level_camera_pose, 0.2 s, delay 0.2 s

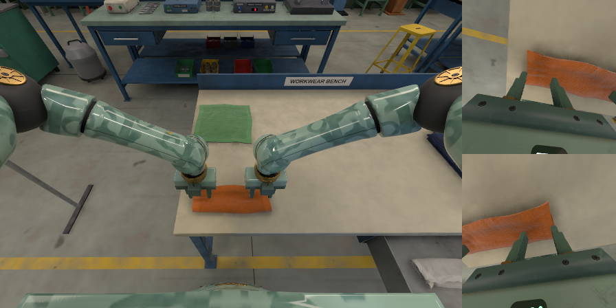R 96 544 269, 0 100 -1, 100 0 1, 47. L -99 542 268, -2 100 0, 100 2 1, 48. Base. Head 0 52. Camera 1418, 0 78 62, 100 0 0
R524636317500600499600500501047 L475636317498600500600502501048 B500500500 E500500

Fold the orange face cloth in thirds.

R524639318499600499600501501047 L476638317498600500600502501048
